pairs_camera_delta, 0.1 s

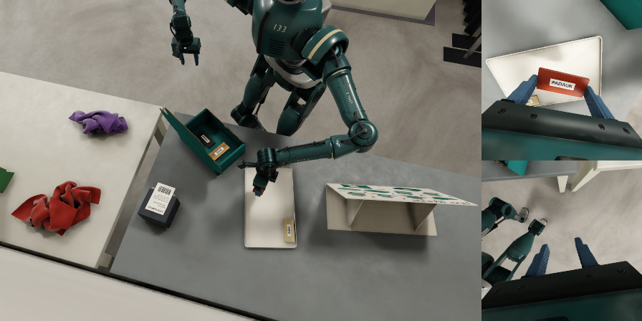R -220 -427 1422, 1 43 91, -100 -7 5, 50. L 85 83 1240, 0 42 91, 41 -82 39, 89. Base. Camera 1289, -1 -42 -91

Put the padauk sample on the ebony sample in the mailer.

R: position x=+0 y=+0 z=+0 | L: position x=-34 y=-53 z=+26 rotation rx=+0.7 ry=+2.2 rz=+4.4 grip=-11 | base forward=+0 left=+0 turn_left=+0.0
